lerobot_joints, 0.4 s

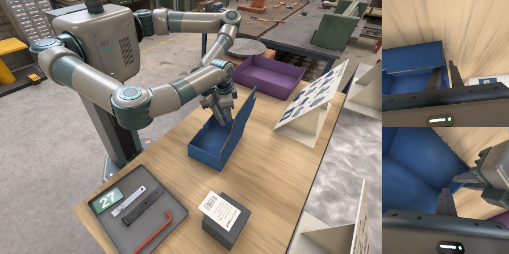R joints 87 8 -89 86 80 -76 45, 650 114 114, 17 21 -96, -57 82 8, 0. L joints 93 34 -117 125 40 -74 106, 614 154 45, 57 2 -82, -3 100 0, 23. Torso joints 725. Base. Camera 866 -519 694, -40 59 -70, 83 55 -1
{"right_j1.pos": 87.1, "right_j2.pos": 7.8, "right_j3.pos": -89.3, "right_j4.pos": 86.0, "right_j5.pos": 79.7, "right_j6.pos": -76.1, "right_j7.pos": 44.8, "right_grip.pos": 0, "left_j1.pos": 93.1, "left_j2.pos": 34.3, "left_j3.pos": -117.3, "left_j4.pos": 124.8, "left_j5.pos": 40.3, "left_j6.pos": -74.5, "left_j7.pos": 106.4, "left_grip.pos": 18, "t1.pos": 724.9, "forward.pos": 0.0, "left.pos": 0.0, "turn_left.pos": 0.0}

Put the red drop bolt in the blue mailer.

{"right_j1.pos": 89.3, "right_j2.pos": 23.3, "right_j3.pos": -89.9, "right_j4.pos": 96.3, "right_j5.pos": 85.4, "right_j6.pos": -78.6, "right_j7.pos": 27.6, "right_grip.pos": 22, "left_j1.pos": 95.3, "left_j2.pos": 35.1, "left_j3.pos": -117.6, "left_j4.pos": 126.0, "left_j5.pos": 42.6, "left_j6.pos": -72.9, "left_j7.pos": 102.6, "left_grip.pos": 18, "t1.pos": 721.2, "forward.pos": -0.5, "left.pos": -0.3, "turn_left.pos": 0.0}
